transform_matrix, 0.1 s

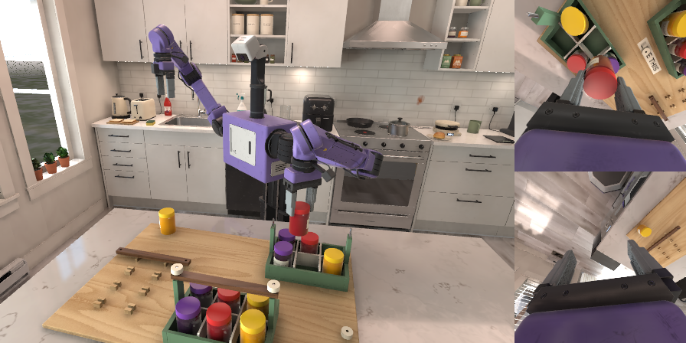R 386 -174 1402, 0 0 -100, 0 100 0, 94. L 294 529 1155, 0 -1 -100, 98 -18 0, 55. Base. Camera 867 1063 1564, -57 -74 -36, -79 61 2
right matrix: -1.000 -0.003 0.002 0.386 -0.003 1.000 0.000 -0.174 -0.002 0.000 -1.000 1.402; gripper: 0.094
left matrix: 0.185 0.983 0.000 0.294 0.983 -0.185 -0.005 0.529 -0.005 0.001 -1.000 1.155; gripper: 0.055
base: 0.000 0.000 0.000

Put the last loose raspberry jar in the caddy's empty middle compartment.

left matrix: 0.099 0.995 -0.001 0.279 0.995 -0.099 -0.001 0.558 -0.001 -0.001 -1.000 1.107; gripper: 0.045
